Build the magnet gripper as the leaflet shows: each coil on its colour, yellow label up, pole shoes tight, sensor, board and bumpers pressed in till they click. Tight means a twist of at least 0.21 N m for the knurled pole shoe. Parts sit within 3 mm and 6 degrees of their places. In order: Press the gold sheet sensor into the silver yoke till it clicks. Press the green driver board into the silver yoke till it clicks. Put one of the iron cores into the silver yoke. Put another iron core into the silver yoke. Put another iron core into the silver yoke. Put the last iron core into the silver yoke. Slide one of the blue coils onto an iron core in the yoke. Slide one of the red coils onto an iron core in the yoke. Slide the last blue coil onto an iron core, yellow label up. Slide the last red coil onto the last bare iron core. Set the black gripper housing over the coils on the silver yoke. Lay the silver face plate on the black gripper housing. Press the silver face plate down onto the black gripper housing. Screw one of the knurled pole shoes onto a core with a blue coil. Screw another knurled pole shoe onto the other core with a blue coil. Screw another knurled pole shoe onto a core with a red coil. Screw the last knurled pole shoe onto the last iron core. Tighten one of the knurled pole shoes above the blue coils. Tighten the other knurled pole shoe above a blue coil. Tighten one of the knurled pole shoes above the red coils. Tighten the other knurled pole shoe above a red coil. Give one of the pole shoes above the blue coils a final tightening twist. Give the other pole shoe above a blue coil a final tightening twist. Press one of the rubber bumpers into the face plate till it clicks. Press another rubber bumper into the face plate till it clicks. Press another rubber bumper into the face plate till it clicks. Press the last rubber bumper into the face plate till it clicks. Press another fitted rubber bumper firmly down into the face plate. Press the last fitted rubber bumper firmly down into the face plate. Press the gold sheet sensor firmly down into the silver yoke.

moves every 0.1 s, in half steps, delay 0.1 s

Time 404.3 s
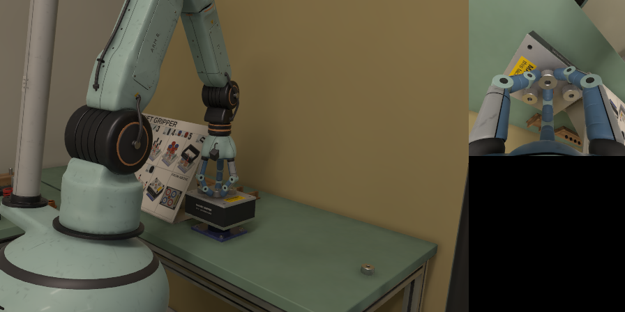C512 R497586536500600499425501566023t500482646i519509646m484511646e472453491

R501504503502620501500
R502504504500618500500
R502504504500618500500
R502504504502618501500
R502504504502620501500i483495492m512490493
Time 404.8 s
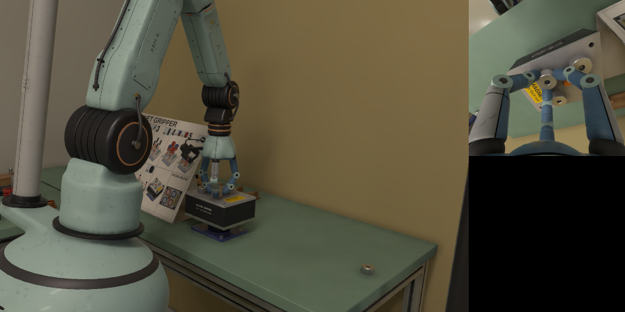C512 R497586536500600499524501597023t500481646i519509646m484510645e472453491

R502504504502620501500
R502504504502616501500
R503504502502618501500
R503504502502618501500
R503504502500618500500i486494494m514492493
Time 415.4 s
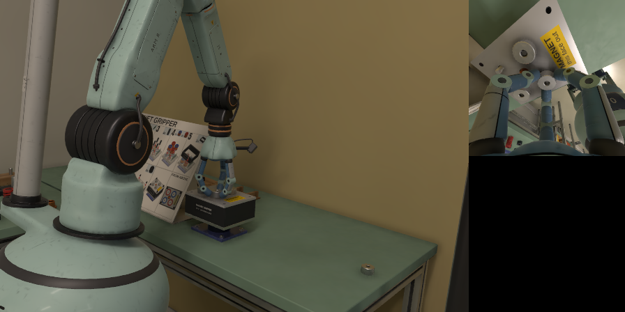C512 R497586536500600500473500404027t500479646i518510647m480511646e472453490

R498494499500410500500i502501500m500501500
R500496500500394500500t500499500i503501500m500501500
R500498500501390498500t500498500
R500498500501390498500
R500498500498390499500
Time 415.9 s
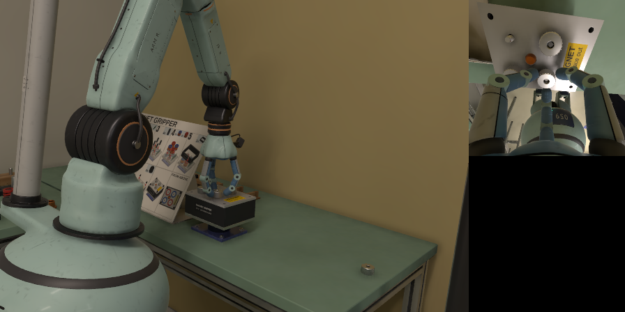C512 R497585536500600500558500418033t500476646i521512647m478512646e472453490

R500498500498390499500
R500500500500388500500
R500500500500392500500
R498500499499390497500
R500498500499390497500
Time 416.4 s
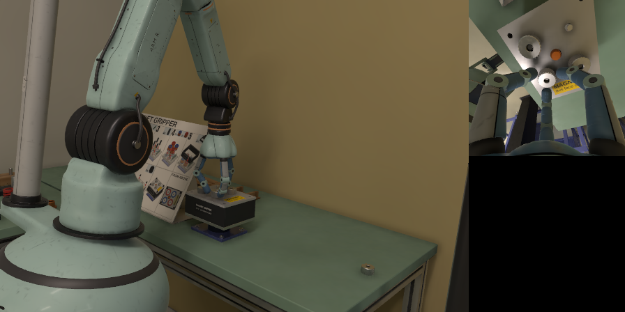C512 R497585536500600500600500508034t500475646i522512647m478512646e471453489

R500498500500390500500
R500500500500390500500
R500502500498390499500
R500500500498390499500m500501500
R500500500500390500500
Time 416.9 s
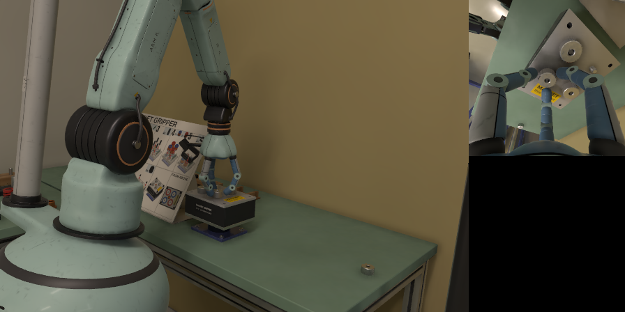C512 R497585536500600500543500590034t500475646i522512647m478512646e472453489

R500500500500388500500
R500500500499390497500
R500500500499390497500
R500500500498390499500
R500500500498392499500
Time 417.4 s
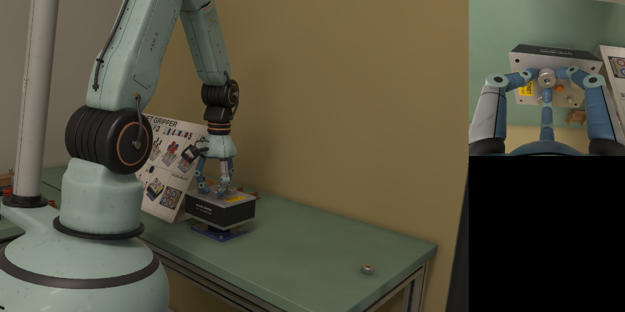C512 R496585536500600500443500582034t500475646i522512647m478513646e472453489

R500500500500390500500
R500500500500390500500
R500500500499390497500
R500502500499390497500
R500504500500390500500
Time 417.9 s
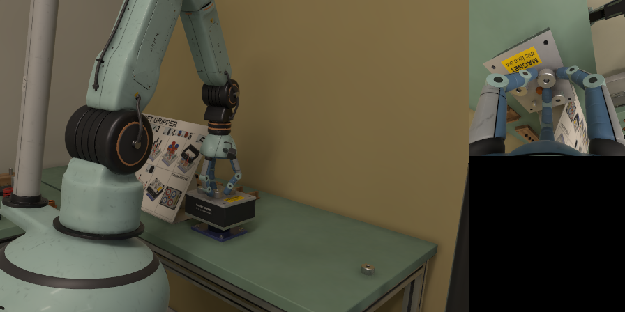C512 R497585536500600500400500493034t500475646i522512647m478513646e472453490

R500504500500390500500
R500502500500398500500
R500500500500436500500
hold
hold
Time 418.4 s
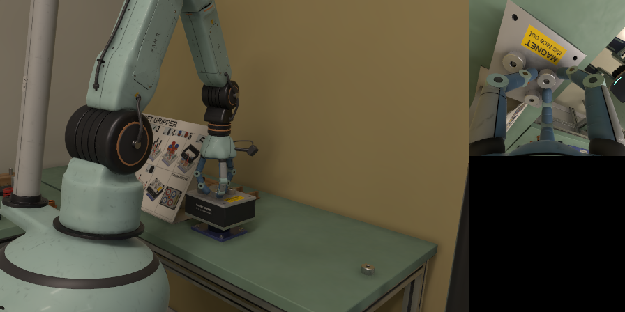C512 R496585536499600500436499423034t500475646i522512647m478513646e472453490

R500500500500500500500
hold
Rt500504500i495498500m503498500
hold
Rt500504500i495497500m503498500
R500500500500502500500i495497500m503498500
R500500500500504500500t500499500i500499500m503498500
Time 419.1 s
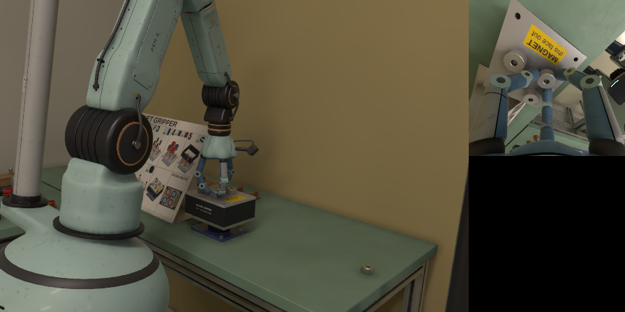C512 R497585536500600500436499423027t500478647i518511647m481511646e472453490

R500500500500506500500m501499500
R500500500500516500500t500505498i493496496m505497497
R500500500500552500500t500510497i487493494m510494495
R500500500500590500500t500507498i491495496m507496497
R500500500500606500500t500507497i490495495m508494496
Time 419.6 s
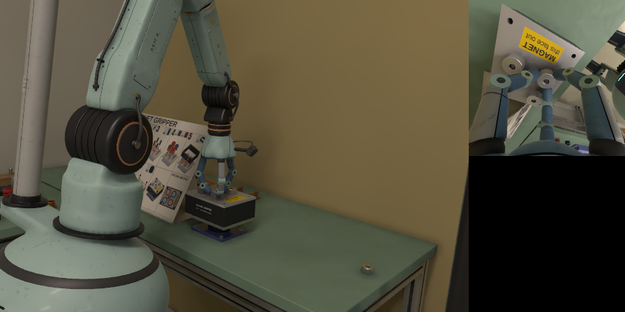C512 R497585536500600500417500445024t500479646i517509646m483511646e472453490

R500500500500608500500t500508497i489494495m509493496
R500500500502610501500t500509496i487493494m511492494
R500500500502610501500t500510496i485492493m513491493
R500500500499610502500t500512495i484491492m514490492
R500500500499610502500i483491491m515490492
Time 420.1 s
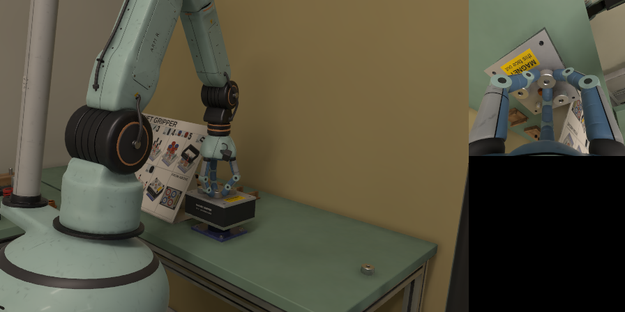C512 R496585536500600500406500534024t500480646i517509646m483511646e472453490

R500500500502610501500
R500500500502610501500
R501500498502610501500
R501500498499610502500
R501500498499610502500
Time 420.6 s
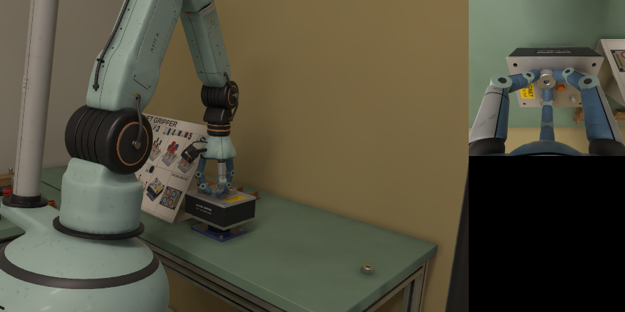C512 R496585536500600500482500598023t500480646i516509646m483511646e472453490

R501500498502610501500
R501500498502610501500
R501500498502610501500
R501500498500610500500
R501500498499610502500
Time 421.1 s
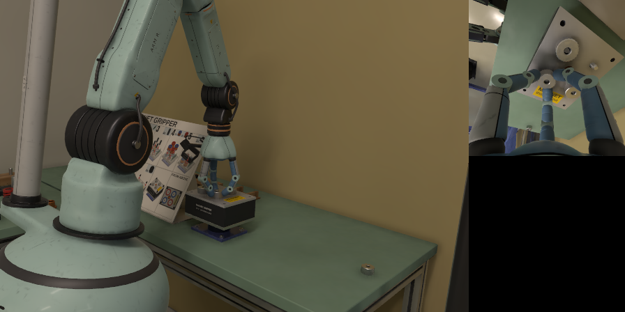C512 R496586536500600501576499565023t500480646i517509647m483511646e472453490

R499500497501608503500
R499500497502610501500
R499500497500610500500i482492491m514489492
R499500497500610500500
R499500497500610500500
